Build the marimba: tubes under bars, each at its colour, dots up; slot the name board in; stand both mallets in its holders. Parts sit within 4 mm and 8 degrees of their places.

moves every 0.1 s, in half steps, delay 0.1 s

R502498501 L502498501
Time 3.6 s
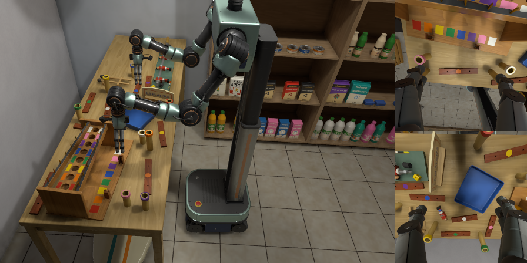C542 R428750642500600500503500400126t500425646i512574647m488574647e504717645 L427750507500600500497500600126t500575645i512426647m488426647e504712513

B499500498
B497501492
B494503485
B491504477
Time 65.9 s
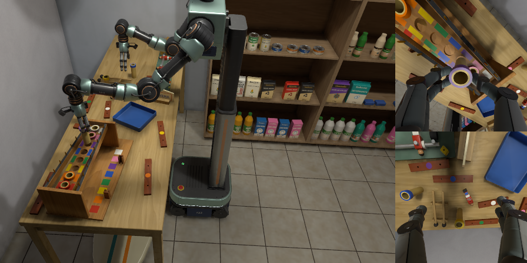C542 R401753682500600500497500400126t500425646i512574647m488574647e477720680 L380747521500600500445500583034t500526645i512475646m488476646e457701537

L504516502
L504518502
L504522502
L504538502
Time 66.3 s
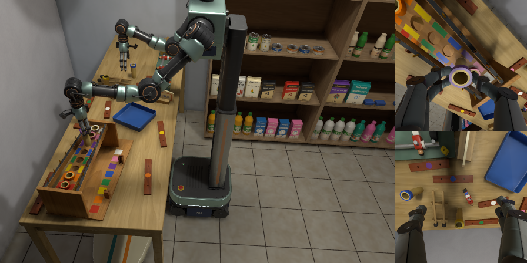C542 R401753682500600500497500400126t500425646i512574647m488574647e477720680 L380752521500600500445500583034t500526645i512475646m488476646e458702537

L502554501
L502562501
L503562504
L503546504
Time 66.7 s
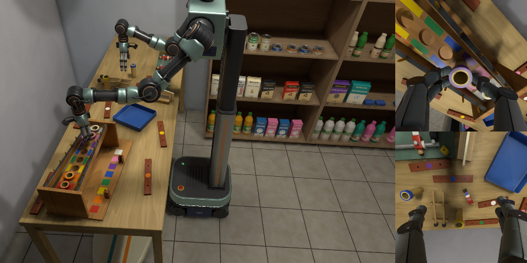C542 R401753682500600500497500400126t500425646i512574647m488574647e477720680 L380763521500600500445500583034t500526645i512475646m488476646e458702539

L504530502t500492498i500506498m500506498
L502514501t500497500i500502500m500502500
Lt500501500i500499500m500499500
Lt500502500i500498500m500498500
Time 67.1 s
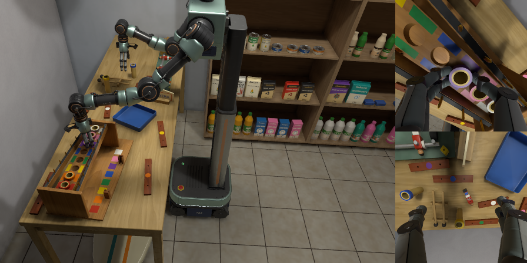C542 R401753682500600500497500400126t500425646i512574647m488574647e477720680 L380771521500600500445500583034t500527645i512475646m488476646e457702540

Lt500503500i500497500m500496500
Li500497500
Li500497500
L504498500m500498500
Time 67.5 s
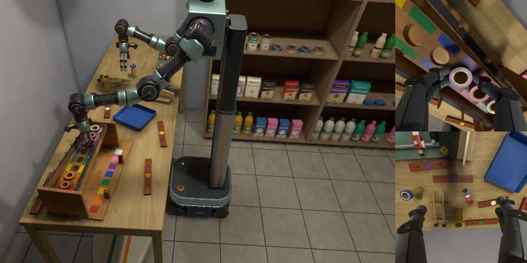C542 R401753682500600500497500400126t500425646i512574647m488574647e477720680 L379771521500600500445500583040t500530645i512472646m488473646e457702540

hold
Lm500498500
L505500498
hold
Lt500499499
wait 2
R500506516t500508500i500492500m500492500 L506478501m500498501
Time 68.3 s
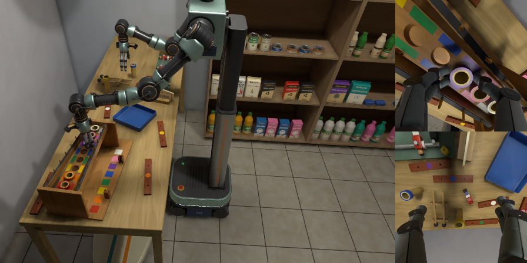C542 R401753682500600500497500400126t500425646i512574647m488574647e477720680 L380771521500600500445500583041t500530645i512472646m488472646e457702540

R501514537501502498500t500512500i500488500m500488500 L506452501
R500526564502506496500t500511500i500489500m500489500 L505428498m500500501
R499536588503506499500t500509499i500490499m500490499 L506414497t500501501i500499500m500499500
R498544606503508499500t500507500i500489500m500489500 L505406491
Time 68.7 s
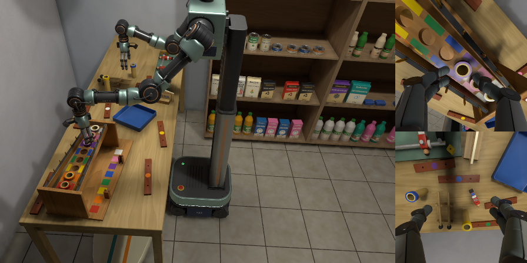C542 R401758692502600501494501400108t500437646i512562647m488562647e477721686 L380760520500600499445500583042t500530644i512471646m488470647e459703538

R501544609500510500500t500506500i500489500m500489500 L506412485t500501501
R502546612500512500500t500506500i500488500m500488500 L507430483t500501500
R503546610499512502500t500507500i500489500m500489500 L507456488t500501500
R501542605498512504500t500507500i500489500m500489500 L505478496
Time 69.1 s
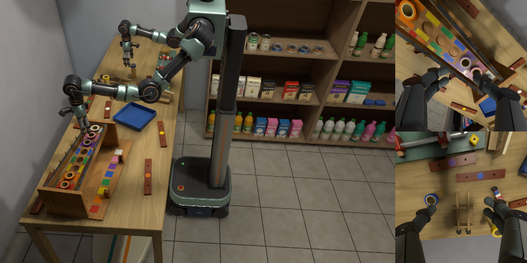C542 R401768715503600501487502401087t500445646i512548647m488548647e478719704 L381744517500600499445500583044t500531645i512470646m488469647e458700534

R501538596498512504500t500508500i500488500m500488500 L503492499
R503534579498510504500t500508500i500495500m500495500
R504530556500508504500t500509500i500495500m500495500
R505526530t500509500i500497500m500497500
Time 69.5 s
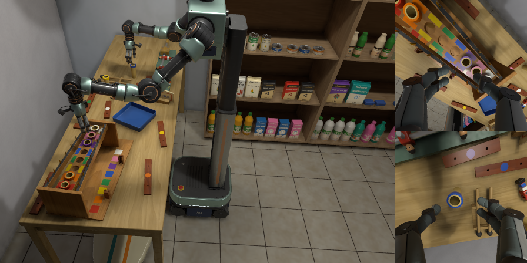C542 R401777735501600499478500402067t500454646i512538647m488538647e478714716 L381743517500600499445500583044t500531645i512470646m488469647e458699533

R504522509502502501500t500509500
R503512499t500503499i500496499m500496499
Rt500511498i500489498m500489498
Rt500503500i500497500m500497500
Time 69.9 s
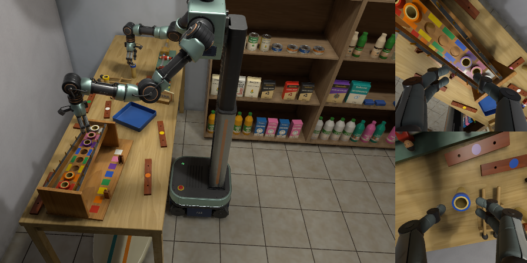C542 R401781737500600500477500403055t500462645i512534646m488534646e478714717 L381743517500600500445500583044t500531645i512470646m488469647e458699533

Rt500501500i500502500m500502500
Ri500505501m500505501
hold
hold
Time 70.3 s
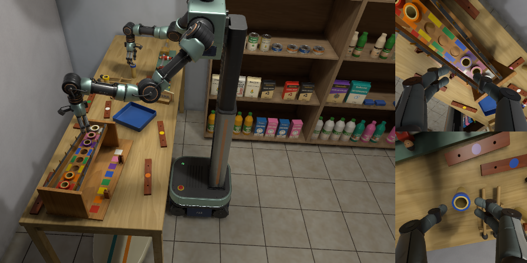C542 R401781737500600500477500403052t500465645i512534647m488534647e478714717 L381743517500600499445500583044t500531645i512470646m488469647e458700533

Ri500501500m500501500
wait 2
L502496501
R502496501
L502498501
hold
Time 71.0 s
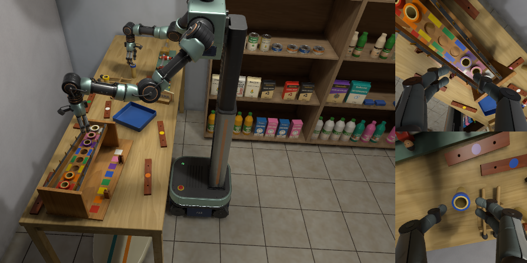C542 R401781737500600500477500403053t500464645i512534647m488534647e478714717 L381743517500600499445500583044t500531645i512470646m488469647e458699533

hold
R504514502
R504530502t500504500i500496500m500496500
R502534501t500505500i500495500m500495500
R500528500i500495500m500495500
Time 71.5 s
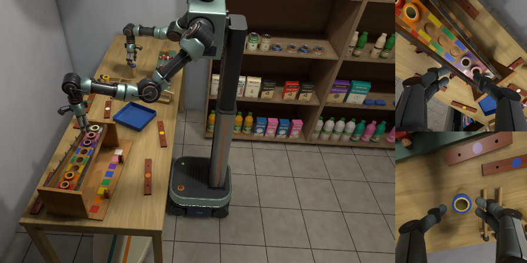C542 R401784737500600500477500403052t500465645i512534647m488534647e477713717 L381743517500600500445500583044t500531645i512470646m488469647e458699533

R503516499t500505500i500495500m500495500
R504506500t500505500i500495500m500495500
Ri500495500m500495500
Rt500505500i500495500m500495500
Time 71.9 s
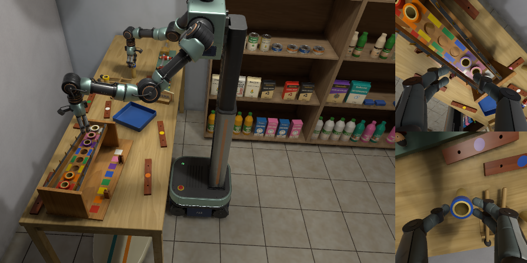C542 R401788737500600500477500403040t500471645i512528647m488528647e476713716 L381743517500600500445500583044t500531645i512470646m488469647e458699533

Rt500499500i500499500m500495500
Rt500502500i500498500m500499500
Rt500506499i500495499m500496499
Rt500511497i500493498m500494498
R502496501t500508497i500494498m500495498
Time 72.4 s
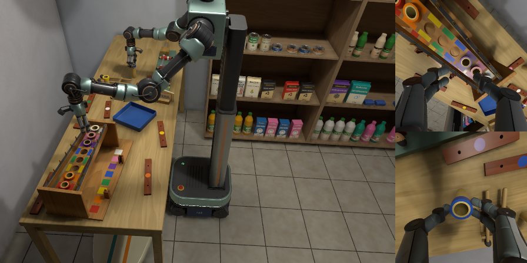C542 R401788737500600500477500403036t500472646i512526647m488525647e476713716 L381743517500600499445500583044t500531645i512470646m488469647e458699533

R499480502t500509497i500493498m500493498
R495458504499500502500
R482436517500504504500t500509498
R466420530503506506500i500492498m500492498
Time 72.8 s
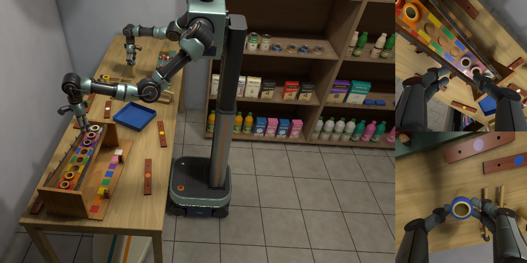C542 R399783738499600500477500403034t500474645i512525647m488525646e477713717 L381743517500600500445500583044t500531645i512470646m488469647e458699533

R453406541504506509500t500510498i500491498
R449398545506508510500t500511497m500491498
R448392547507510513500
R452400543506510514500
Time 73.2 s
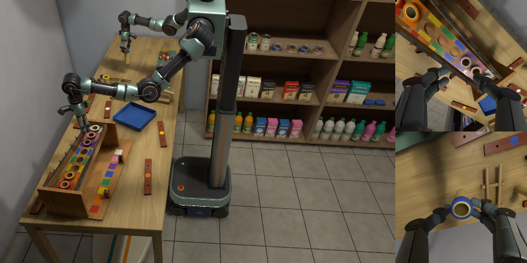C542 R389762747492600504471502404034t500474645i512525647m488524646e471706721 L381743517500600499445500583044t500531645i512470646m488469647e458699533

R458406541506510514500
R467424532503508511500
R476446524502504508500
R485466515503502506500
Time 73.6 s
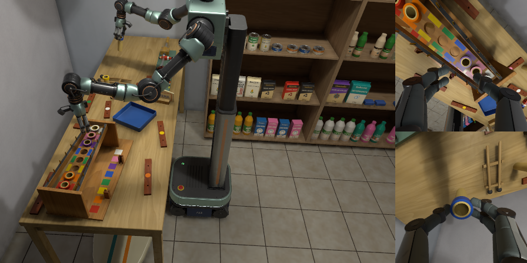C542 R379744756484598508465502406034t500474645i512525647m488524647e465698725 L381743517500600499445500583044t500531645i512470646m488469647e458699533

R494484506
R502492501501502503500
hold
hold
